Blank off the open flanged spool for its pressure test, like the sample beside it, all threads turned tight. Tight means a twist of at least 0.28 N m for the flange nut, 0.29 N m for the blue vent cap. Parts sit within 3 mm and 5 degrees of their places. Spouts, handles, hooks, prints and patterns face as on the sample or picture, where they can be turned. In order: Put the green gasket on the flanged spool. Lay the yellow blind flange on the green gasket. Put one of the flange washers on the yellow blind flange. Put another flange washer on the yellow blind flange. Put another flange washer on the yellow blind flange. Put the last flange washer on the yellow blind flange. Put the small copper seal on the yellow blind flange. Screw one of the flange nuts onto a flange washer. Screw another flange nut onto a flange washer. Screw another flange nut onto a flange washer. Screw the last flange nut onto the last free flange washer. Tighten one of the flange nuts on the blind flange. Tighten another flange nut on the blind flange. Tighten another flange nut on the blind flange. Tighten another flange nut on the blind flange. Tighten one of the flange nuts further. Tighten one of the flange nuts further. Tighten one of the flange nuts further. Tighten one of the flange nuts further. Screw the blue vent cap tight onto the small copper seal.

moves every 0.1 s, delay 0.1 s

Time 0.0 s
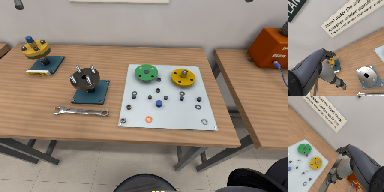C552 R554522353500600500483500599096t515488623i521606624m504606625r487607622l472604602e616518295 L424527359500600500517500401096t515512623i521394624m504394625r487393622l472396602e385523283

hold
R500498500 L500498500
R500492500e500493500 L500493500e500493500
R500485500e500485500 L500485500e500485500
R500479499e500480500 L500479499e500480500
R500475499e498477501 L500475499e502477501
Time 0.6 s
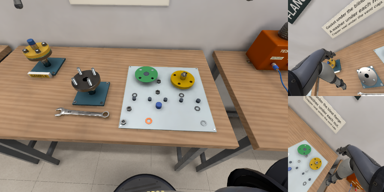C552 R554521353500600500483500599096t515488623i521606624m504606625r487607622l472604602e616519295 L424527359500600500517500401096t515512623i521394624m504394625r487393622l472396602e385524283

R500475500e498477501 L500475500e502477501
R500479500e500479500 L500479500e500479500
R500481500e501480500 L500481500e499480500
R500480500e500479500 L500479500e500479500
R500480499e500480500 L500479500e500480500
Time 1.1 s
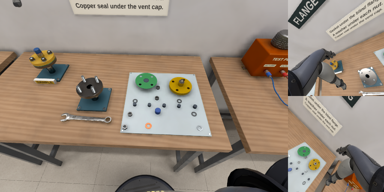C552 R554520353500600500483500599096t515488623i521606624m504606625r487607622l472604602e615519295 L424526359500600500517500401096t515512623i521394624m504394625r487393622l472396602e385524283

R500480499e500480500 L500480499e500480500
R500479500e500479500 L500480499e500480500
R500479500e500479500 L500479500e500479500
R500481500e501480500 L500481500e499480500
R500486500e503483499 L500486500e497483499
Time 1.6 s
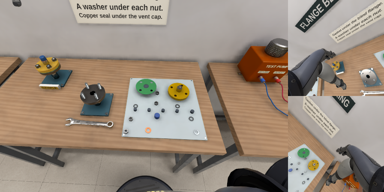C552 R554520353500600500483500599096t515488623i521606624m504606625r487607622l472604602e615519295 L424526359500600500517500401096t515512623i521394624m504394625r487393622l472396602e386524283

R500493500e502490499 L500494500e498491499
L500499500
hold
hold
hold
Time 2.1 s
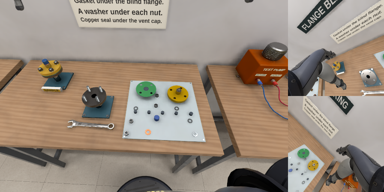C552 R554522353500600500483500599096t515488623i521606624m504606625r487607622l472604602e616518295 L424528359500600500517500401096t515512623i521394624m504394625r487393622l472396602e385524283

hold
B500500495
B498500482
R501500500 B497500465
R504500499 L503499500 B496500450
B495500440
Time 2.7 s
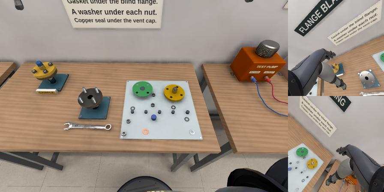C552 R554522353500600500483500599096t515488623i521606624m504606625r487607622l472604602e617518295 L424528359500600500517500401096t515512623i521394624m504394625r487393622l472396602e386523282

L504499500 B494500434
B495500432
R499499498 B495500434
B495500441
B495500451
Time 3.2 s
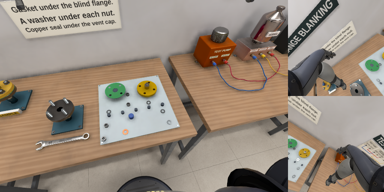C552 R554522353500600500483500599096t515488623i521606624m504606625r487607622l472604602e616518295 L424528359500600500517500401096t515512623i521394624m504394625r487393622l472396602e385523283

B497500463
R498500500 L498500499 B498500478
R497500501
R496500501 L496501500
hold
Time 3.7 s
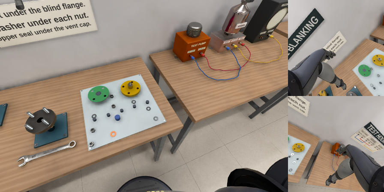C552 R554522353500600500483500599096t515488623i521606624m504606625r487607622l472604602e615518295 L424527359500600500517500401096t515512623i521394624m504394625r487393622l472396602e384523283

hold
hold
hold
hold
hold
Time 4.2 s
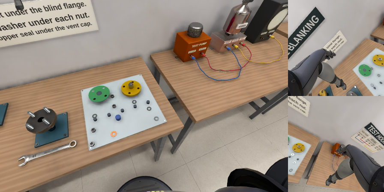C552 R554522353500600500483500599096t515488623i521606624m504606625r487607622l472604602e616518295 L424528359500600500517500401096t515512623i521394624m504394625r487393622l472396602e385524283

hold
Li499500500m500504500
Li498500500m500524497r500516501l500505502
Li496500500m501550480r500543492l502529507
Li495500500m502555456r502562465l506558491
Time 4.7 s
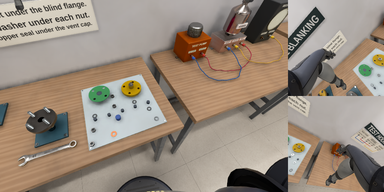C552 R554522353500600500483500599096t515488623i521606624m504606625r487607622l472604602e616518295 L424528359500600500517500401096t515512623i520394624m504402625r488397622l472397603e385524283

Lm502534457r503548448l507558463
Lm501512474l505533455
Lm500503492l501507467
Lm500501495r500500495l500500489
L500501500t500498501i500502501r500499495l500499495
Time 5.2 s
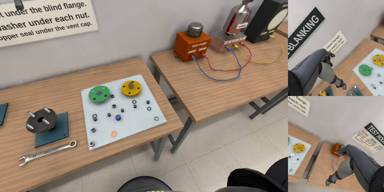C552 R554522353500600500483500599096t515488623i521606624m504606625r487607622l472604602e616518295 L424528359500600500517500401071t515512623i515396624m506456579r490461571l479462565e385523283

L501510500501501500500t500490501i500511501
L502522500502503500500t500488501i500512501
L503536500503506500500t500487501i500512496
L503546500503508500500i500510489
L504551499504509499500i501512483
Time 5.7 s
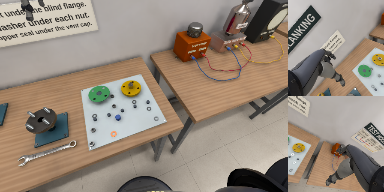C552 R554522353500600500483500599096t515488623i521606624m504606625r487607622l472604602e616518295 L425537359500600503512503401053t515501626i515410625m506456575r490460566l478461560e381530281

L504553499504509499500t500499497i500506489e483528484
L505553500504509499500t500495493i500503492
L505553500504509499500t500490486i500501497
L504553500504509499500t501488488i500501500
L504553500505509498500t501486498i502509497m500500498r500500498l501500498
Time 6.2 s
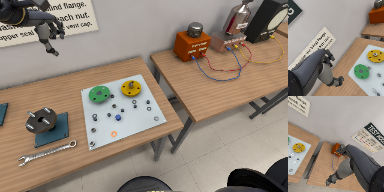C552 R554522353500600500483500599096t515488623i521606624m504606625r487607622l472604602e616518295 L428566359502599510495510401036t516490619i516422608m506456575r490460566l478461560e373546274

L504553500505509498500t499503502i500500499m500500499r499500500l501500500e492522484
L504553499504509499500t500501495i500499499r500500501
L504553499504509498500t500503493i499495502m500500501r500500501
L504553500504509498500
L503553501504509498500t500500497i500499500
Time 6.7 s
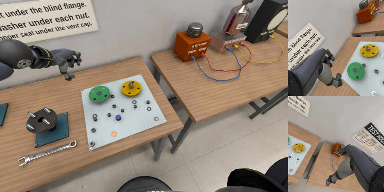C552 R554522353500600500483500599096t515488623i521606624m504606625r487607622l472604602e616518295 L430596359507598517478518404029t516484610i516423607m506456574r490460566l479461560e369559266

L503553500504509498500
L504552500504508498500e502518496
L504551500504508497500e504516500
L503544500503507498500
L502534500503506498500
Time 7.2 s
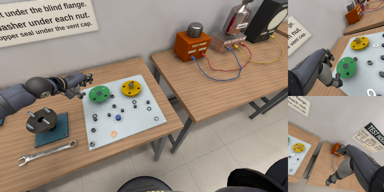C552 R554522353500600500483500599096t515488623i521606624m504606625r487607622l472604602e616518295 L433625360515596522463526411030t516484607i516422607m506456574r490460566l479461560e370570264

L502519500
L501506500
L500500500
hold
L500501500
L500510501502500499500
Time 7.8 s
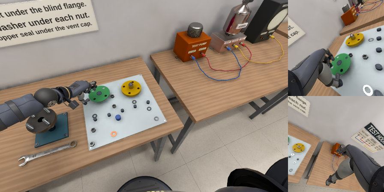C552 R554522353500600500483500599096t515488623i521606624m504606625r487607622l472604602e616518295 L433635360518595524459529414030t516484607i516422607m506456574r490460566l479461560e372573264

L501521503504500498500
L501523503504500498500
L501518502
L502510504
L504504507
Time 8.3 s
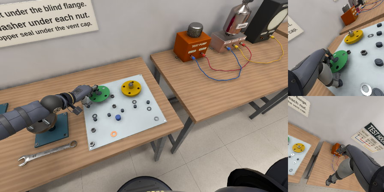C552 R554522353500600500483500599096t515488623i521606624m504606625r487607622l472604602e616518295 L434644361520594528460534415030t516484607i516422607m506456574r490460566l479461560e374580264

L504499508494500503500
L503496506488500506500
L502495506485500508500
L503496506484501508500
L502496504486501507500
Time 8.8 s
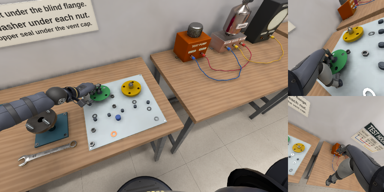C552 R554522353500600500483500599096t515488623i521606624m504606625r487607622l472604602e616518295 L435644364513598514458518411030t516484607i516422607m506456574r490460566l479461560e377574273

L501498502489500505500
L500500501494500503500e506493511
L500502500
hold
hold
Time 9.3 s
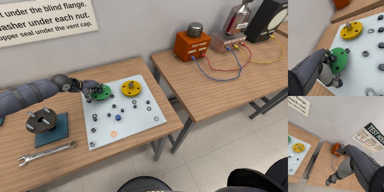C552 R554522353500600500483500599096t515488623i521606624m504606625r487607622l472604602e616518295 L435643365505600498456500410030t516484607i516422607m506456574r490460566l479461560e381569281

Lt500498500i500502501
Lt500495500i500505501
hold
Lt501495499i501505500
Lt500501499i500501499
Lt500498499i500503499m500500499r500500499l500500499
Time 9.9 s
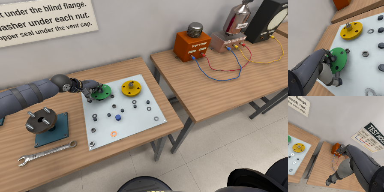C552 R554522353500600500483500599096t515488623i521606624m504606625r487607622l472604602e616518295 L436643365505600498456500410024t516480607i516425608m506456574r490460566l479461560e381570281

Li501504499m500500497r500500497l500500497
Lt500496499
Lm500500497r500500497
Lt500495499i500505499m500500497r500500497l500500498
Lm500500497l500500498
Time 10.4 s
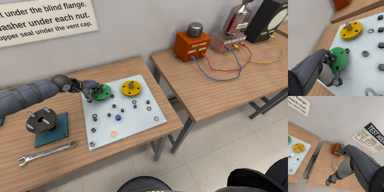C552 R554522353500600500483500599096t515488623i521606624m504606625r487607622l472604602e616518295 L436643365505600498456500410024t516481606i517426607m506456571r490460563l479461557e381570281

Lt500494499i500506498m500500497r500500497l501499498
L500500500t500496499i501505499m500500497r500500497l501499498
L500499500
L500497500i500504499r500498499l500500499
L500494500
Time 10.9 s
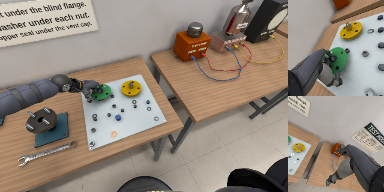C552 R554522353500600500483500599096t515488623i521606624m504606625r487607622l472604602e616518295 L436643365505600498456500410024t516480606i517426608m506456566r490460559l479460553e381569281

L497488497
L493483493
L487478487
L482475482
L477475477
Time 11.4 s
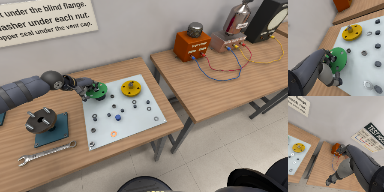C552 R554522353500600500483500599096t515488623i521606624m504606625r487607622l472604602e616518295 L431635360505600498456500410024t516480606i516426608m506456566r490458559l479460553e377566277

L476475475
L475475474
L475477474
L474478473
L473479473
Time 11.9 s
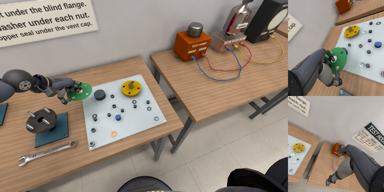C552 R554522353500600500483500599096t515488623i521606624m504606625r487607622l472604602e616518295 L418621347505600498456500410024t516480606i516426608m506456566r490458559l479460553e367559260

L473480472
L473481472
L472482472
L472484471
L472487470
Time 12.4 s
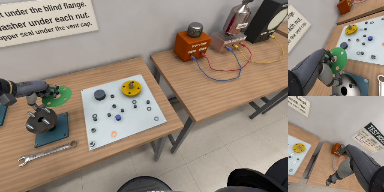C552 R554522353500600500483500599096t515488623i521606624m504606625r487607622l472604602e616518295 L402611331505600498456500410024t516480606i516426608m506456566r490458559l479460553e361554239

L471490471
L472497471
L474504473
L481512481
L489517490
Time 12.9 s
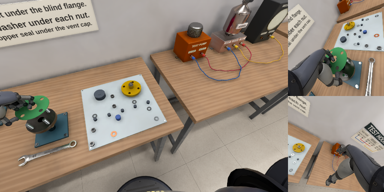C552 R554522353500600500483500599096t515488623i521606624m504606625r487607622l472604602e616518295 L387609316505600498456501410024t516480606i516426608m506456566r490458559l479460553e362550219

L495513496
L499506499
hold
hold
L500509499502502499500
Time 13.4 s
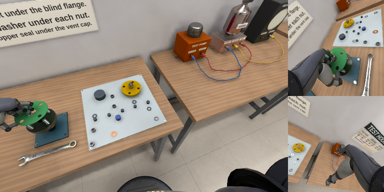C552 R554522353500600500483500599096t515488623i521606624m504606625r487607622l472604602e616518295 L386613314505600498456500410024t516480606i516426608m506456566r490458559l479460553e362549217

L501517499505503498500
L500513499
L500504499501501500500
hold
hold
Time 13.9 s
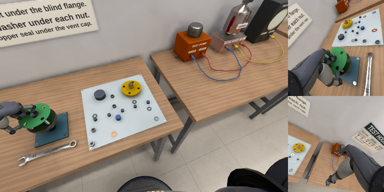C552 R554522353500600500483500599096t515488623i521606624m504606625r487607622l472604602e616518295 L386618314506600502453505412024t516480606i516426608m506456566r490458559l479460553e362550217

hold
hold
L500501500
L500502500
L500503500
L500503500
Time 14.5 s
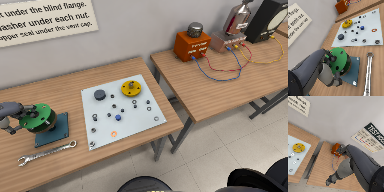C552 R554522353500600500483500599096t515488623i521606624m504606625r487607622l472604602e616518295 L386619314506600502453505412024t516480606i516426608m506456566r490458559l479460553e362550217

L500504499
L500504499
L500505500
L500505500
hold
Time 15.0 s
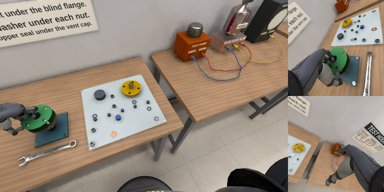C552 R554522353500600500483500599096t515488623i521606624m504606625r487607622l472604602e616518295 L386621314506600502453505412024t516480606i516426608m506456566r490458559l479460553e362550218

hold
hold
L500505500
L500510500
L500512500
L500510500
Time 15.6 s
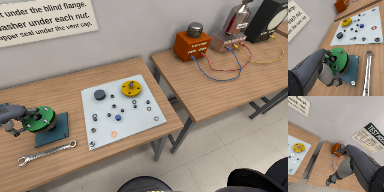C552 R554522353500600500483500599096t515488623i521606624m504606625r487607622l472604602e616518295 L386624314506600502453505412024t516480606i516426608m506456566r490458559l479460553e362550218

L500508500t500497500i501505498m500500501r499500501l500500501
L500505500
hold
hold
hold
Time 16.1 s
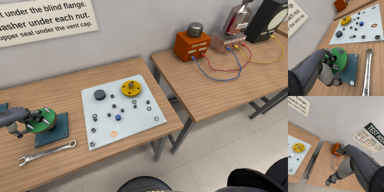C552 R554522353500600500483500599096t515488623i521606624m504606625r487607622l472604602e616518295 L386628314506600502453505412024t516481607i517426607m506456567r490458560l478460554e362551220

Lt500498499i500502499
Lt500500499i500500501
Lt498502500i500498500
Lt498503501i500497500
Lt500503501i500496499m500500501r500500501l500500501
Lm500500504r500501503l500500502
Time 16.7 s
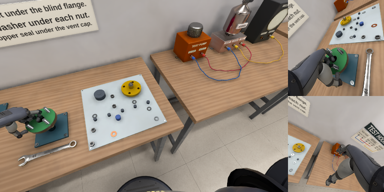C552 R554522353500600500483500599096t515488623i521606624m504606625r487607622l472604602e616518295 L386628314506600502453505412027t515482607i517425607m506456567r490458560l478460554e362551220

Lt501501500i499498500m500500505r500501505
Lm500500505l500500502
Lr500501503
Lr500500502l500500502
L500499500r500500502
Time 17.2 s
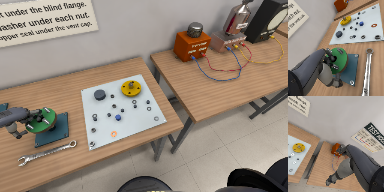C552 R554522353500600500483500599096t515488623i521606624m504606625r487607622l472604602e616518295 L386628314506600502453505412030t516484607i516421607m506456573r490460565l478460557e362551220

L500496500l501500501
L500492501l501501501
L500487501
L501486500r501500501
L501490500r501500500
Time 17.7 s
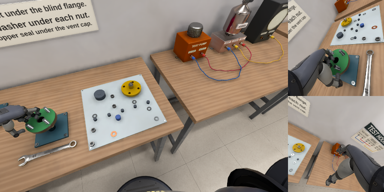C552 R554522353500600500483500599096t515488623i521606624m504606625r487607622l472604602e616518295 L386623314506600502453505412030t516484607i516421607m506456574r490460566l479461559e362550218

L500494500
Lm500500501r499500499
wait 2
Lt500501501i500499502
Lt501505507i501493510m500499511
Lt502513514i502483516m499488533
